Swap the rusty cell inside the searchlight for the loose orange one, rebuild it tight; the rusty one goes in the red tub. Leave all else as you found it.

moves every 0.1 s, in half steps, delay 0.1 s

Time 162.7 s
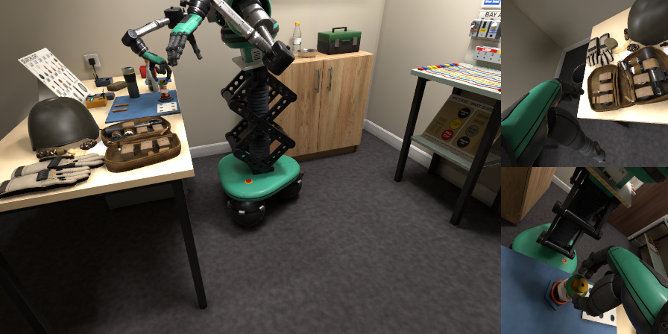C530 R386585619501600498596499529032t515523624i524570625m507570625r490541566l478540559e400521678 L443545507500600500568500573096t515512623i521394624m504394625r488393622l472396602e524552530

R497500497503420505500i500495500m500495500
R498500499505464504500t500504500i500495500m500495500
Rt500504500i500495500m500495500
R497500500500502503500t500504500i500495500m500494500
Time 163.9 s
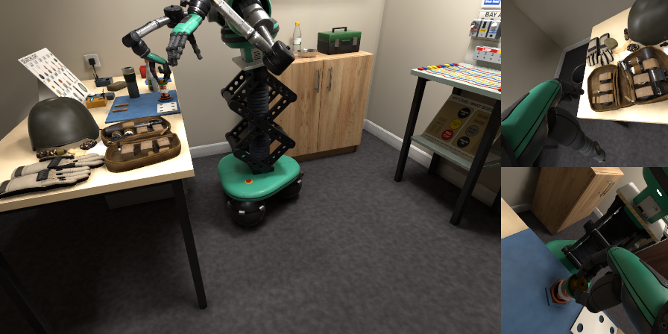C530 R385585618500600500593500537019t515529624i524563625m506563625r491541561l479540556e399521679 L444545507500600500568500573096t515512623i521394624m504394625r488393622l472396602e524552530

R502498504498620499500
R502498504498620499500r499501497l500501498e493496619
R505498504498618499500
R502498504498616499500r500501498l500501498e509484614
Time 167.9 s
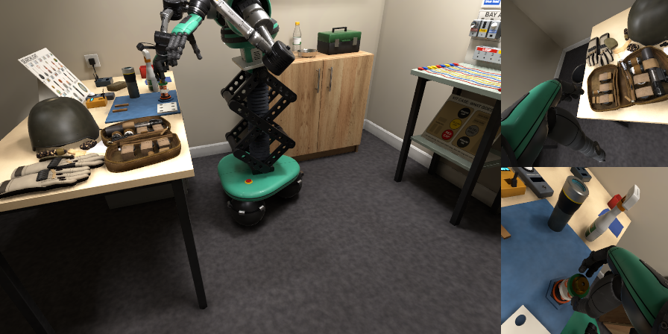C530 R386585617501600500431500572042t515518624i524575625m506576625r490541565l478539558e399507680 L443545507500600500568500573096t515512623i521394624m504394625r488393622l472396602e524552530

R503496503499384502500
R503496503500384500500e498464587
R503498503500386500500e503468593
R502498504499386502500
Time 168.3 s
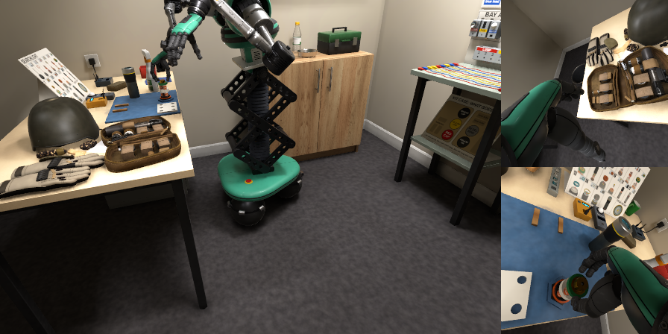C530 R387585618501600501400501499042t515518624i524575625m506576625r490541566l479539559e399499697 L443545507500600500569500573096t515512623i521394624m504394625r488393622l472396602e524552530

R502498504499384502500e513484597
R500498506497388500500
R499498504498392499500e519470554 Le500498500
R497500503498408499500e518452519
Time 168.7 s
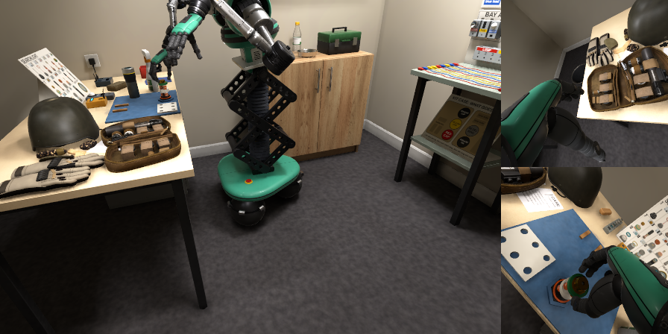C530 R388585619500600501430501429042t515518624i524575625m506576625r490541566l479539559e402496712 L443545508500600500569500573096t515512623i521394624m504394625r488393622l472396602e524551530

R494496500497432500500e516444488
R496496499497452500500
R494498500498462499500e507472483
R494498500500464500500
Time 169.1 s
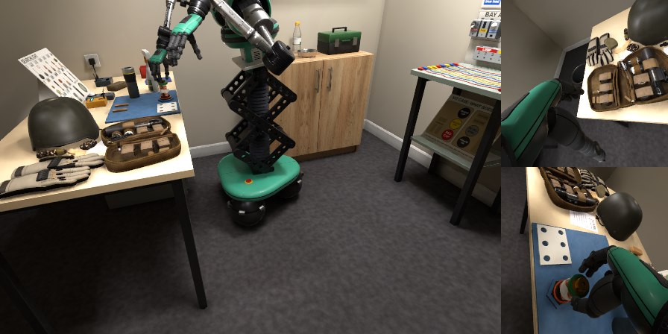C530 R387585619500600500470500405042t515518624i524575625m506576625r490541566l479539559e405486709 L443545507500600500568500573096t515512623i521394624m504394625r488393622l472396602e524552530

R496500502499462502500
R499500502500450500500e481608555
R497500503500436500500e483632549
R498500506500428500500e489628528
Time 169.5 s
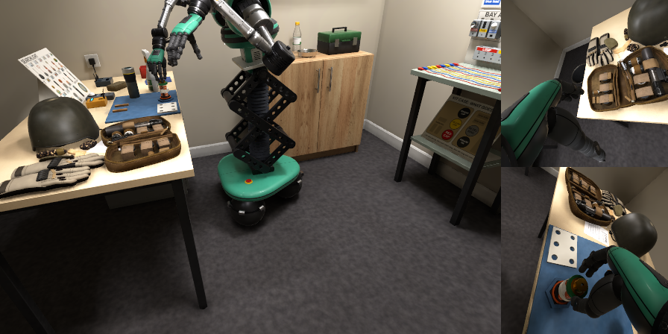C530 R387585619500600501500501400042t515518624i524575625m506576625r490541566l479539559e402504717 L444545507500600500568500573096t515512623i521394624m504394625r488393622l472396602e524552530

R496500505499416502500
R497502503500400500500
R497498497500386500500
R497500497500382500500e485526396
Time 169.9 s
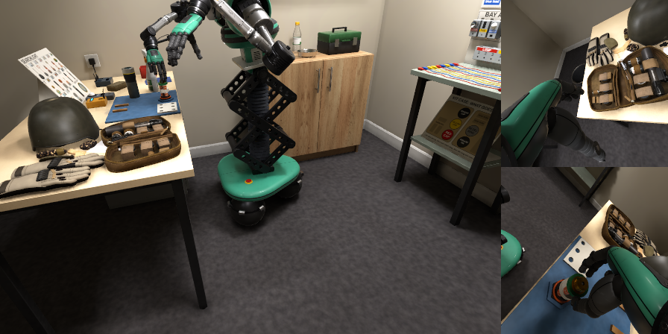C530 R386585620500600500558500418042t515518624i524575625m506576625r490541566l479539559e399519710 L443545508500600500568500573096t515512623i521394624m504394625r488393622l472396602e524552530

R498502496499382502500
R498500496500384503500e497502380
R498504496503384503500t500505500i500496500m500496500
R495502496502382504500e513490386
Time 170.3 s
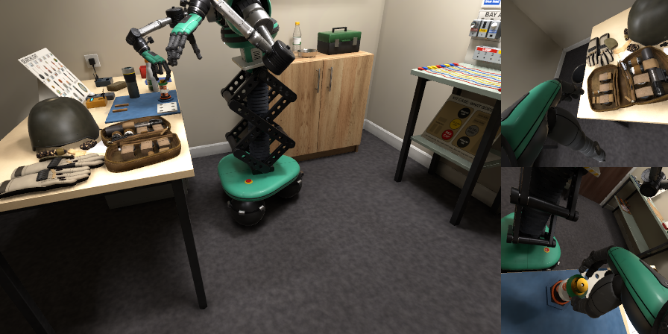C530 R386585619501600499599499485042t515518624i524575625m506575625r490541566l479539559e398522688 L443545508500600500568500573096t515512623i521394624m504394625r488393622l472396602e524551530

R498502496502382504500i500496500m500496500
R498500496502384504500t500504500i500496500m500496500
R498500496503412505500i500496500m500496500e516486442
R497500497503456505500t500503500i500496500m500496500
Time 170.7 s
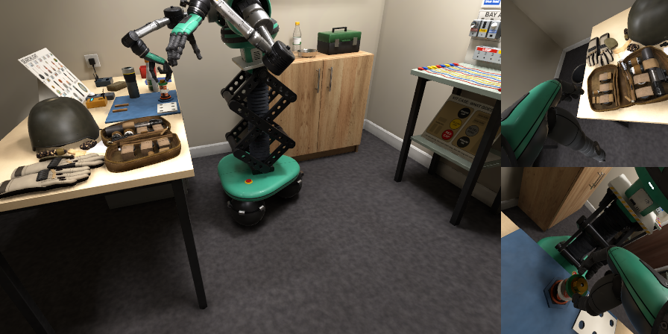C530 R386585618502600499580499560030t515524624i524569625m506570625r490541566l479539559e401520672 L443545507500600500568500573096t515512623i521394624m504394625r488393622l472396602e524551530

Rt500504500i500496500m500496500
R499500502502500501500i500496500m500496500
R499498502502502501500t500504500i500496500m500496500
Rt500504500i500495500m501500500
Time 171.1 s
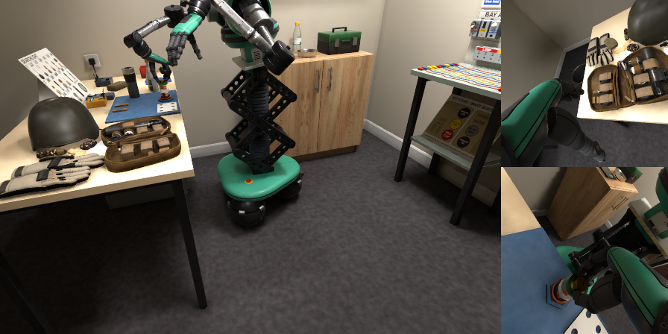C530 R385585618501600500573500568022t515528624i524564625m506565625r490541566l479539559e402519671 L443545507500600500568500573096t515512623i521394624m504394625r488393622l472396602e524551530

R498500499500504500500t500499500i499495500
R498500499500504500500t500503499i499499499m500497499r500500499
R499500502500532500500t500508498i499497499m499494499r500500497l500500498
R500500503500574500500t501509498e487508542
